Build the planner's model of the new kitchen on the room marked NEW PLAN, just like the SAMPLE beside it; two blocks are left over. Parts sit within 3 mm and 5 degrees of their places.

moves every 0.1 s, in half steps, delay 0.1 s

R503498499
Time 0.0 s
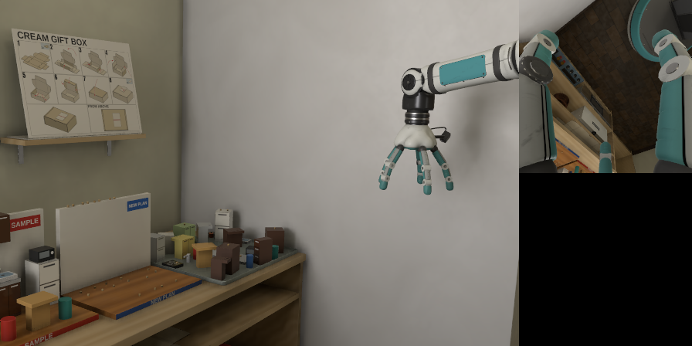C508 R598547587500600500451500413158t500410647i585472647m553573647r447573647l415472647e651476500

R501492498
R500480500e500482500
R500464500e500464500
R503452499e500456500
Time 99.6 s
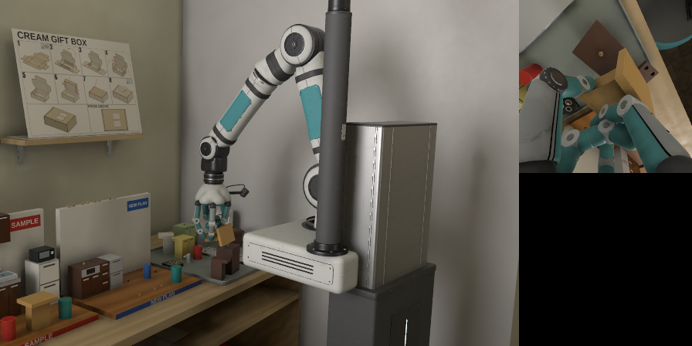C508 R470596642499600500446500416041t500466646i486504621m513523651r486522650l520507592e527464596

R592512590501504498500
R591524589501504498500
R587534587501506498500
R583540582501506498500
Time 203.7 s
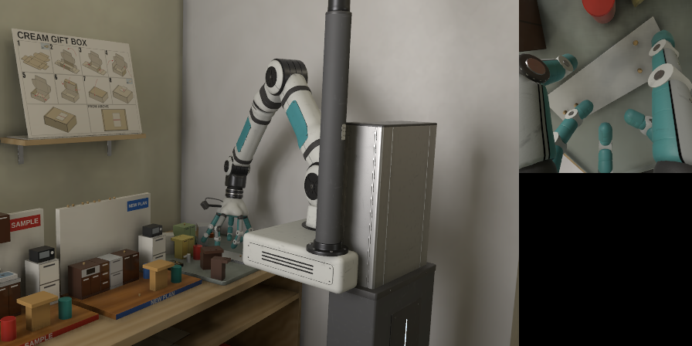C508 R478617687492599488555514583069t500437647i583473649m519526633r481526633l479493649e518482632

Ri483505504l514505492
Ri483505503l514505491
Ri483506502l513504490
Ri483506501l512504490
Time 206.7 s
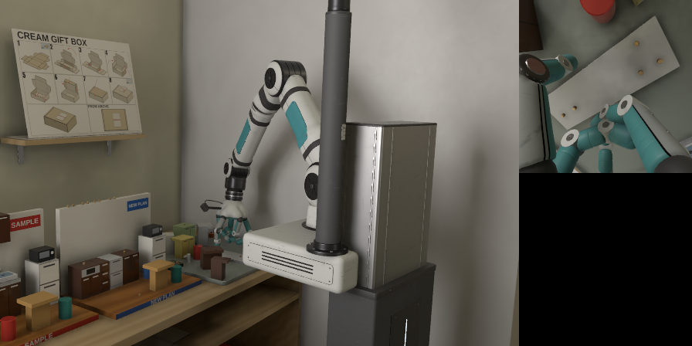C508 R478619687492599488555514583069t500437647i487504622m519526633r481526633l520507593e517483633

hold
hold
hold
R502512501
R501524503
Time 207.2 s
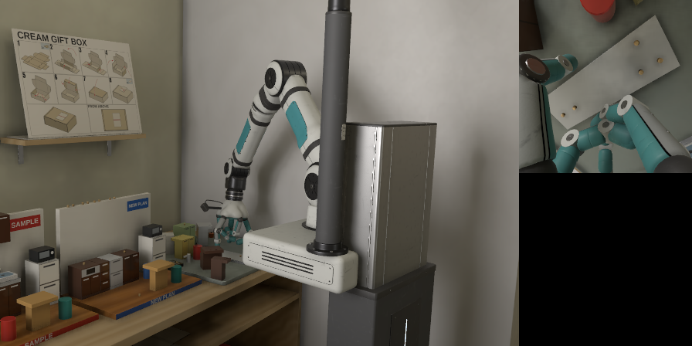C508 R478619687492599488555514583069t500437647i487504622m519526633r481526633l520507593e517483633

R501526503
R502522501
R503518499
R503514499
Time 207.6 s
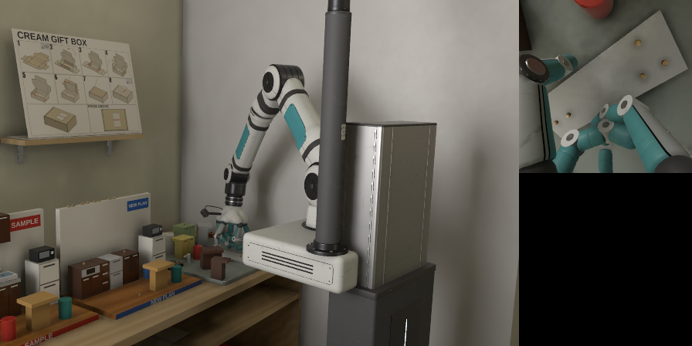C508 R478624688492599488555514583069t500437647i487504622m519526633r481526633l520507593e516486636

R501510498
R501506498
R499502497
hold
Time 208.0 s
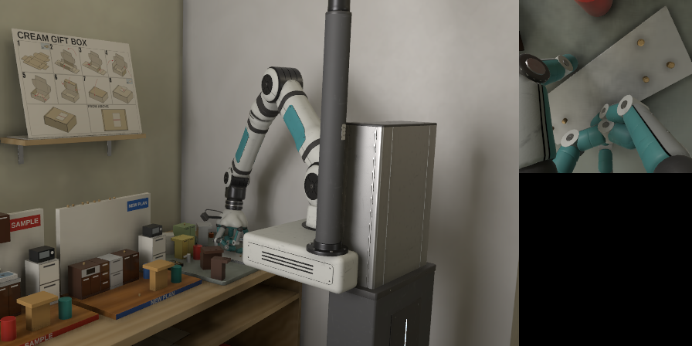C508 R478627687492599488555514583069t500437647i487504622m519526633r481526633l520507593e515487637

R499498497
hold
R501498498
hold
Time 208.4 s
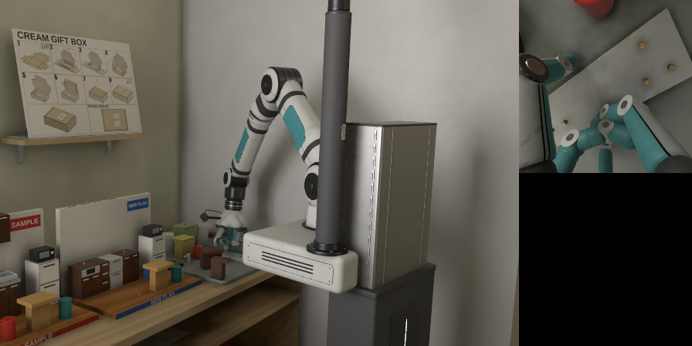C508 R477627687492599488555514583069t500437647i487504622m519526633r481526633l520507593e515487637

Rt500512500
Rt500517500
Rt500517500
Rt500516499
Rt500519497
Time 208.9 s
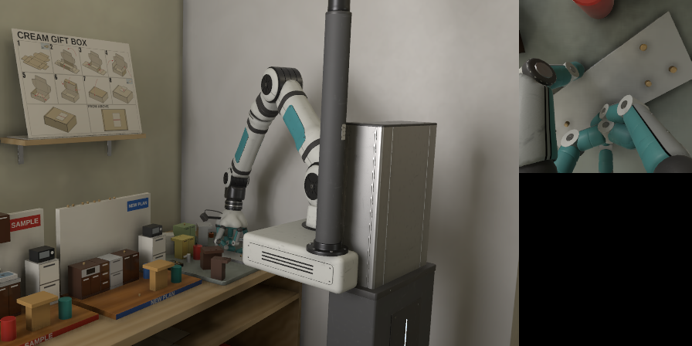C508 R477627687492599488555514583064t500448648i487504622m519528633r481528633l520507593e515487637

Rt500521495
Rt500521495
Rt500521495
Rt500521495
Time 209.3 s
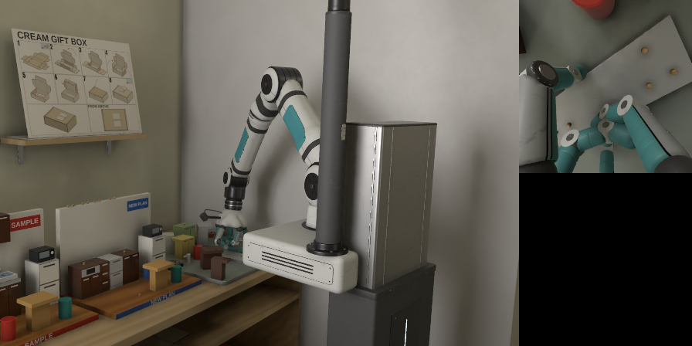C508 R477626687492599488555514583064t500452648i487504622m519530633r481530634l520507593e515487637

Rt500521494
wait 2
R503486499
R503470499499498502500
R504454493501488503500
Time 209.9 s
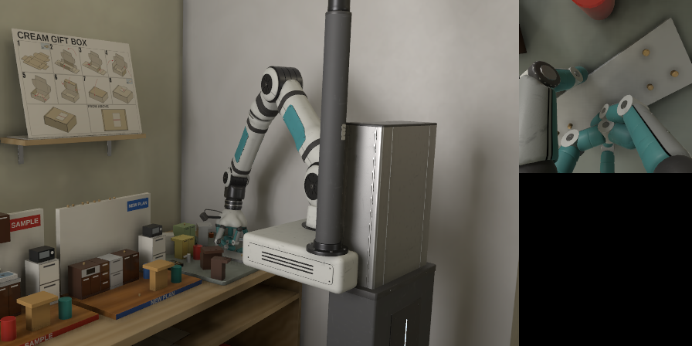C508 R477625687492599488555514583065t500454647i487504622m519533635r481533635l520507593e516485635

R504448482502476504500
R500444462506460506500
R494446449509448508500
R486452439509438508500
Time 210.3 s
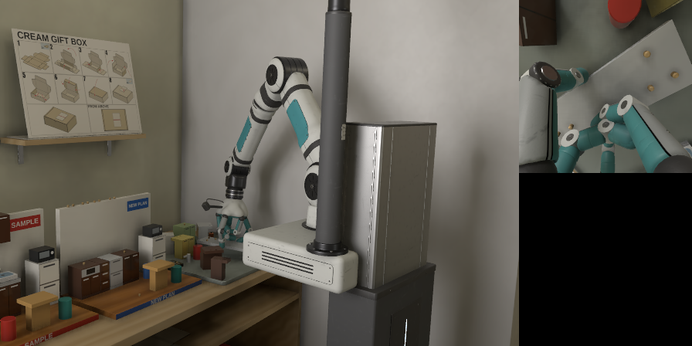C508 R477614682491599490534513593065t500455647i487504622m519533635r481534635l520507593e520477625

R477458434509432508500
R475464435511430509500
R475468438511430509500
R476472440511428509500
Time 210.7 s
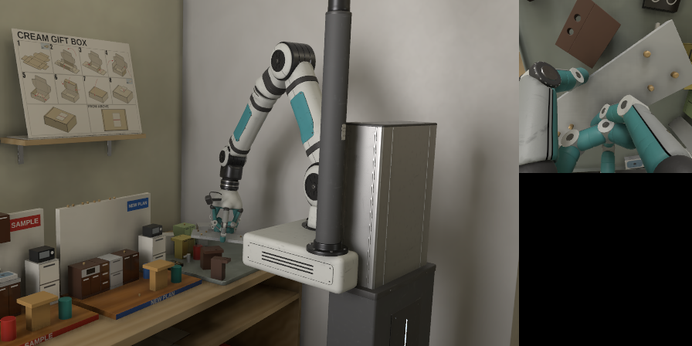C508 R472605668489599493483505598065t500455647i487504622m519533635r481534635l520507593e522470613

R475474442512428507500
R475474445513430506500
R477474446513430506500
R477476446513430506500
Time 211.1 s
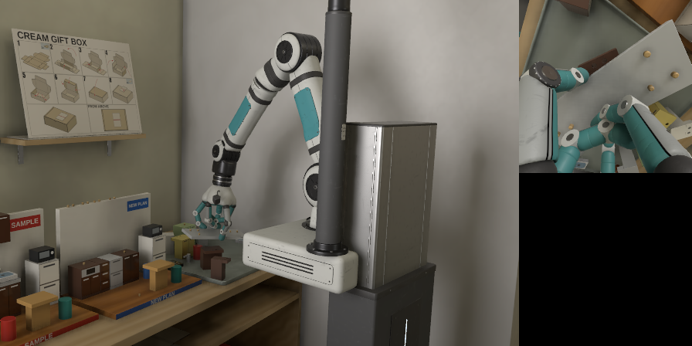C508 R467600657488599496440495580065t500455647i487504622m519533635r481534635l520507593e524467606

R476476447513428506500
R478476449514428504500
R479476450516430505500
R478480451517430503500
